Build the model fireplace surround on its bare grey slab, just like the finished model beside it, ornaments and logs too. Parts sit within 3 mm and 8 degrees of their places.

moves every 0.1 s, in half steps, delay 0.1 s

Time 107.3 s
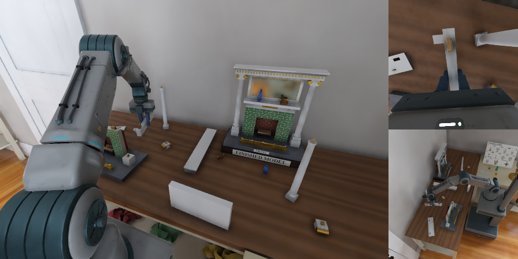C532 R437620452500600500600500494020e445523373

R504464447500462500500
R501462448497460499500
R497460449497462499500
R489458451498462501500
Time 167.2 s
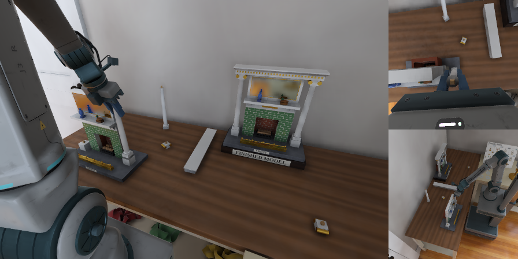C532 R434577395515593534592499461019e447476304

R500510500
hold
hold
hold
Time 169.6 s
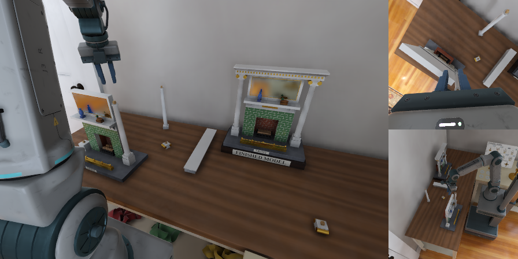C532 R424553411493598520593500536024e450478314

R484500535492462497500
R484500535494462496500
R484500535494462496503
R486500534493462494500
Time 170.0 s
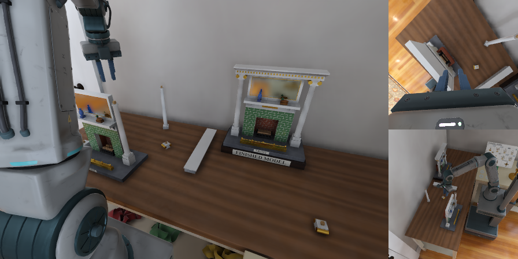C532 R421552418491599513580500559024e451482326

R486502536493462494500e509528559
R488502535495462493500
R491500536495462493500
R491500536495462493500
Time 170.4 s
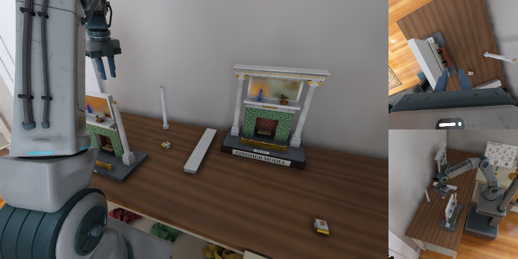C532 R418553426492599507561499579027e452487337

R494500539495462493503
R500500539497462493500
R502500538497462493500
R508500536497462493500
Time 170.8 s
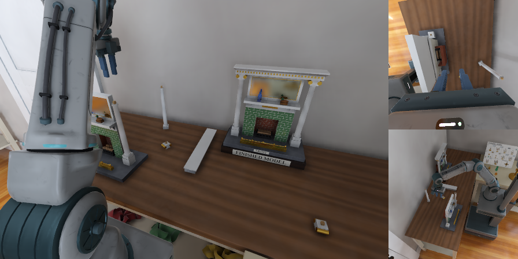C532 R418552433496600502538500593030e451495349

R514502535497462493503
R522500534499462492500
R527500530499462492500
R533500523499462492500
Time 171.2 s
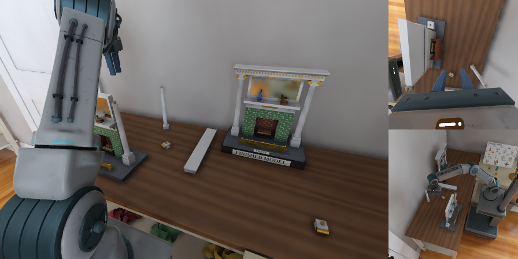C532 R421553441501600500511500599033e449502357

R537500517501462491500
R542498513501460491500
R542498509501460493500
R542502509501462493500
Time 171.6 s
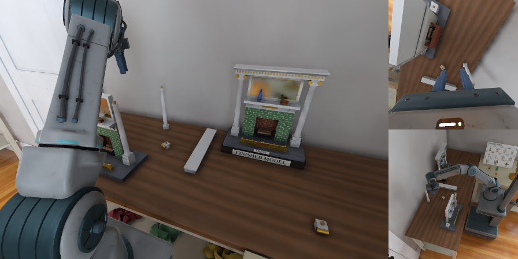C532 R428552444507600501483500599033e450505360

R542502507503462492500
R542502507503462492500
R541502510503462492500
R539504512503462492500
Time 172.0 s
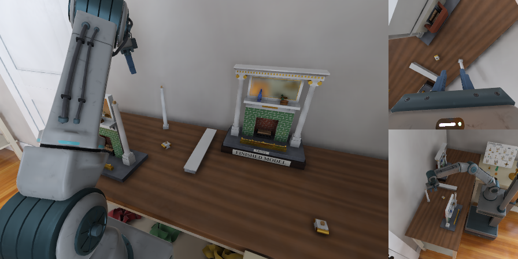C532 R437553446511599506457500590033e454504359

R536508516503462492500
R537510517504462494500
R536512520504462494500
R532512521506462493500
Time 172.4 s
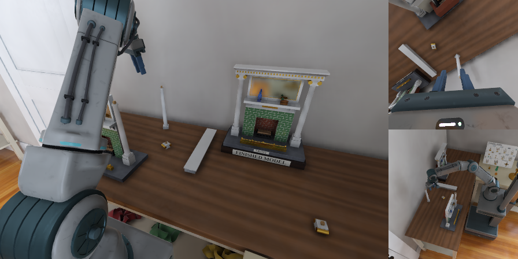C532 R445555449514598512434500575033e459503357

R529516523507462495500
R528516526507462495500
R528518527507462495500
R523518530507460495500
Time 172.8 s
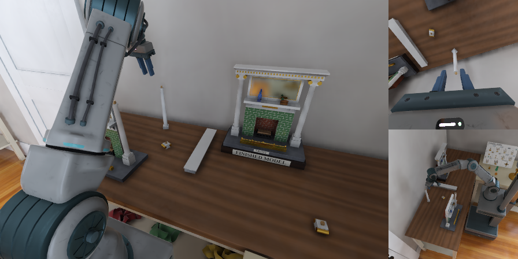C532 R451558454513597520416500555033e463503357

R521518530507460497500
R519520531508462499500
R516522530508462499500
R515522531508462499500
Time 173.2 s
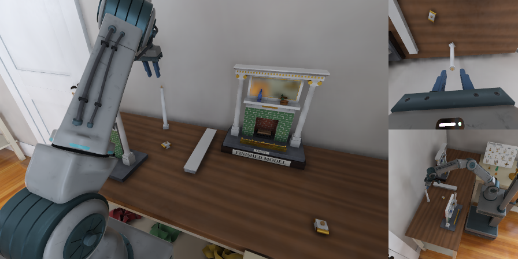C532 R455562461509595528405500530033e468506358

R513520532508462499500
R513522532508464499500
R510522530508468499500
R508524531506476500500
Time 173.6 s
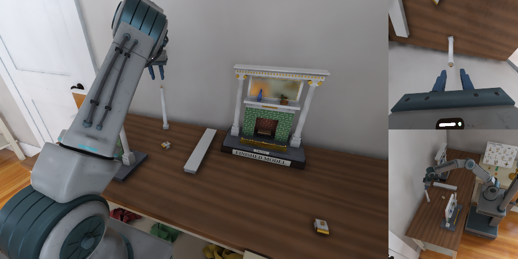C532 R457566467501594535400500504033e473510360

R509522529504484500500
R506516519
R503504507500498500500
hold
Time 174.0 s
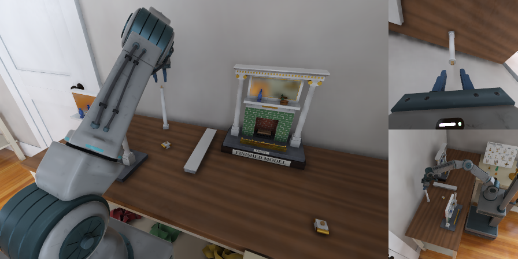C532 R459570472498593537400500494033e476515363

hold
R499522498
R500544496501498502500
R501562497e522514502
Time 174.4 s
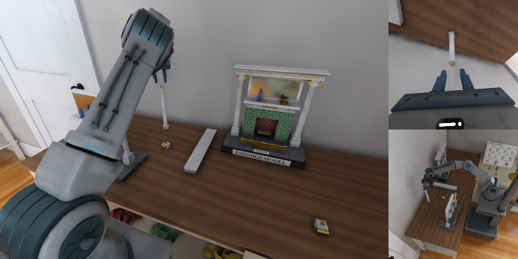C532 R459573472498593537400500494033e476515363

R502564499e519518505
R499560498
R499552498
R499540498
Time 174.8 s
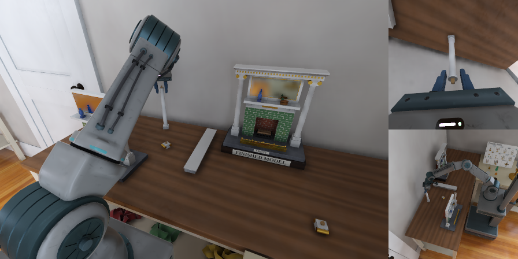C532 R459585471497593537400499493033e479518364

R500532500
R500518500
hold
hold
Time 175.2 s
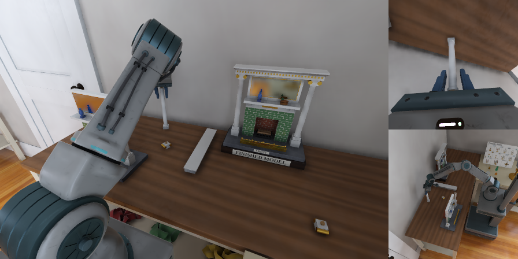C532 R459591471497593537400499493033e480520365

R500498500500500500467
hold
hold
hold
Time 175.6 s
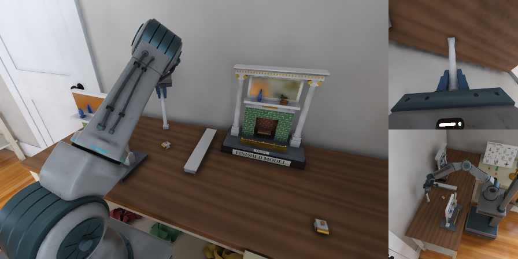C532 R459591471497593537400499493019e480520365

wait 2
R497484499500504500500
R494468496499512498500
R481462490501522497500
R467470483502532499500
R457478479500536500500
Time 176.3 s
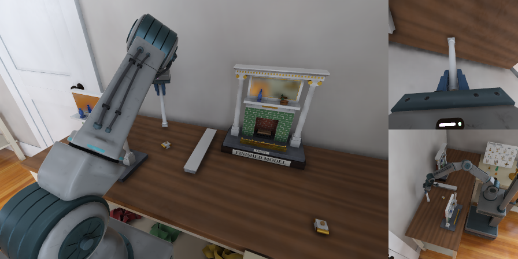C532 R457586471500593537400500501019e477517364

R454482476500540500500
R451486474500540500500
R451488474500540500500
R453488474499540498500
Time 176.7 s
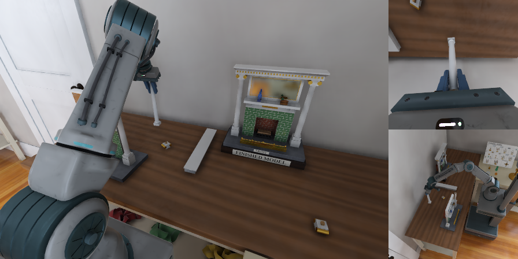C532 R448582466510593536404500528019e467510362

R453490474499540498500
R450488473500540500500
R450488473500540500500
R451488474500540500500
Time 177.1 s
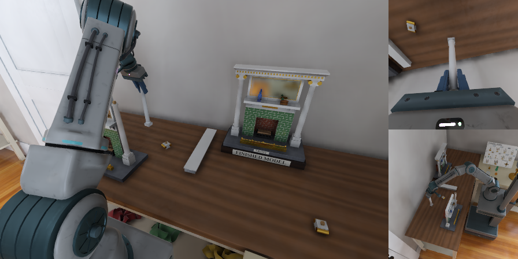C532 R438580460520593532416500554019e456507361

R451488474500540500500
R450488473500540500500
R450488473500540500500
R450490473500538500500
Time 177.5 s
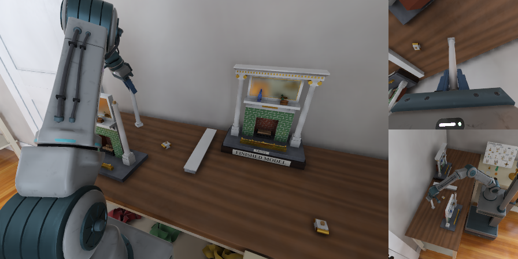C532 R428578455528593525434500575019e447507362

R448488473500538500500
R449488471500540500500
R448490472500540500500
R449490471500540500500
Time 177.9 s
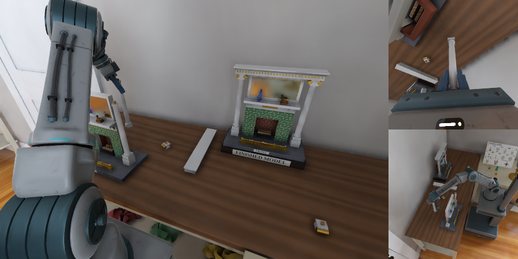C532 R417575449534593516458500591019e438509362

R449488471500540500500
R448488472500540500500
R448488472500538500500
R448490472500538500500
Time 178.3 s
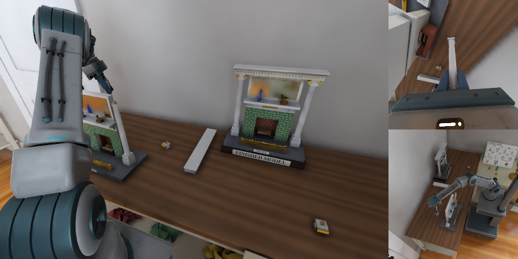C532 R407573443537593506485500599019e429513364

R448490472500540500500
R448492472500540500500
R448494472500540500500
R450498473499538498500
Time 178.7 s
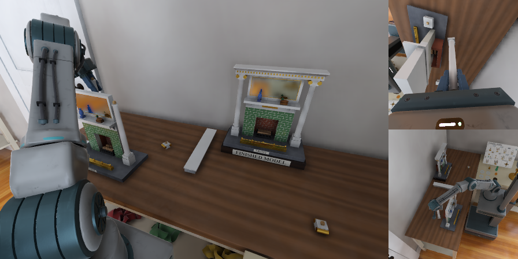C532 R396571437537593495513500599019e420519365

R451502474500534500500
R456508477500524500500
R464508480500516500500
R478506487500508500500
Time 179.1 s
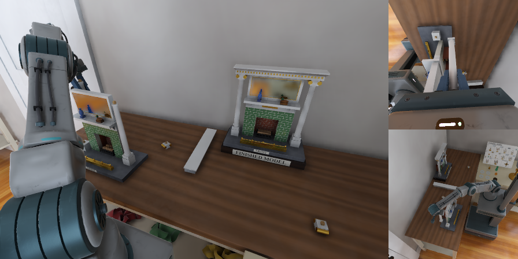C532 R386571432535593486536500593019e413525366

hold
hold
hold
hold
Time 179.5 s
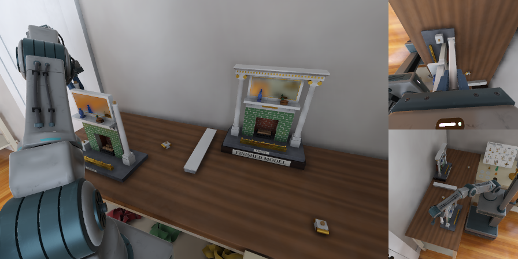C532 R383572431535593485539500592019e411527366

hold
R495500483
R487502467501500502500
R483502453
R482502451
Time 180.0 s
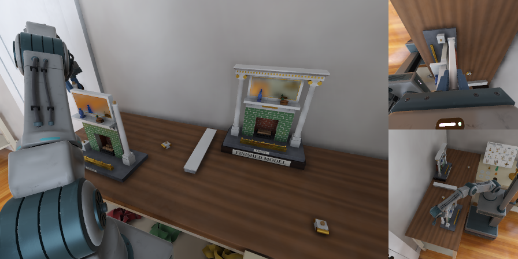C532 R382573428534593485539500592019e413522364

R485504457
R486504465
R490510476
R495512487
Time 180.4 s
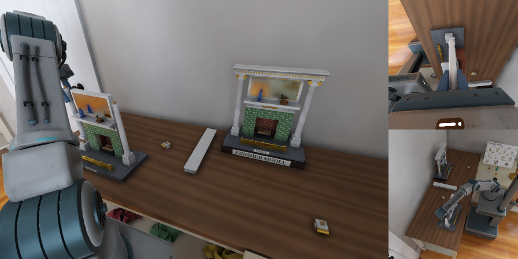C532 R378574419534593486539500592019e414514359

R499514496
R500512500
R500512500
R500510500
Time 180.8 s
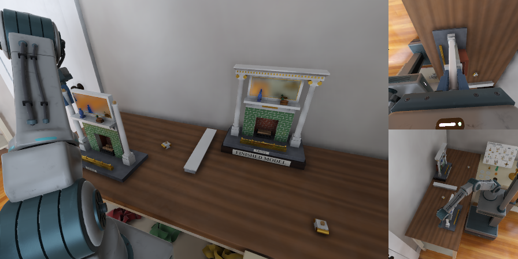C532 R378576417534593485539500592019e414514359

R502510499
R502510499
hold
hold
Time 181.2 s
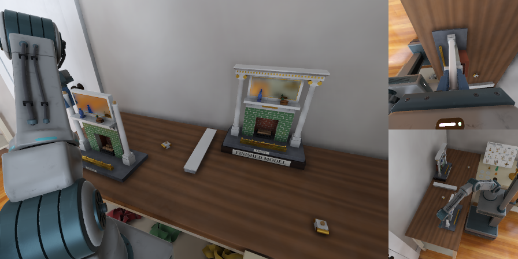C532 R378578417534593485539500592019e415514359

hold
R500502500502500499510
R500502500502500499508
hold
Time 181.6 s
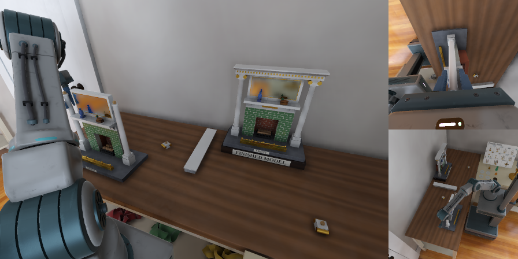C532 R378579417534593486539499592029e415514359

hold
R500490500
R500468500
R500440500
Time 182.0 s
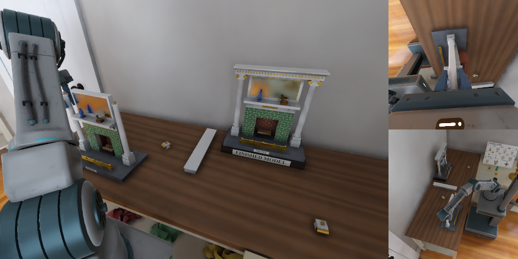C532 R378577417534593486539499592027e414513359

R500416500
R511408500501494502500
R531414503499488503500
R562432505499480503500
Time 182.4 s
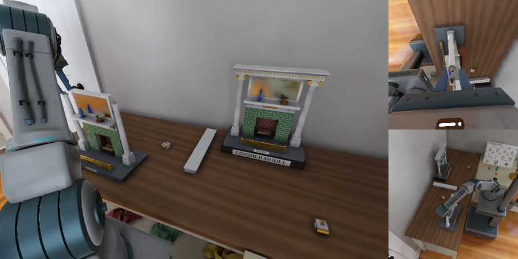C532 R379561417534593487536499593027e414511357

R590456509501474504500e570444476
R610474510501472504500
R616486509500472504500
R614496510500472504503
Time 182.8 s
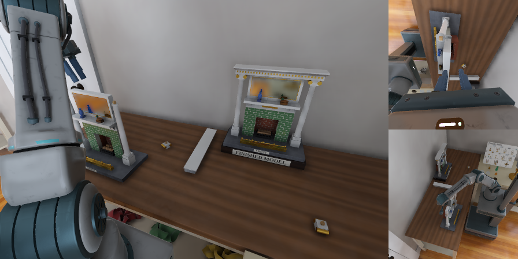C532 R398553419533594494519500598027e427501352

R614508510500472504500
R614520510501472504508
R607536509500470504500
R598552508500470504506
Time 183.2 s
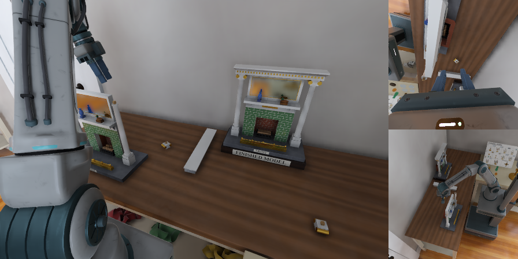C532 R421555421531595501499500600035e441492344

R592566508500472504500
R585578507500472504503
R576586506500470504500
R569590507499470503500
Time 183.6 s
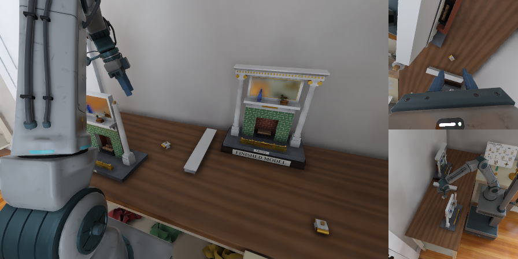C532 R439569423527596506478500598044e451489340

R565594506499472503500
R560598504498472505500
R555600504498472505500
R551602503497472503500
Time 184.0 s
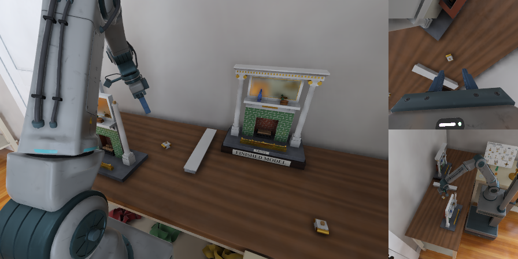C532 R452589424522597510459500591044e458491342

R547606505499472503500
R543604504500472504500
R540598503500472504500
R533584502499480503500
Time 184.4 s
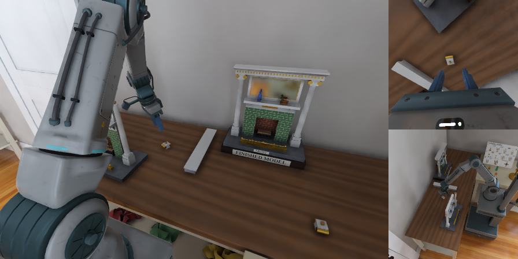C532 R461610425518598513442500581044e466498350

R524564501498488501500
R515538500
R507516501
hold
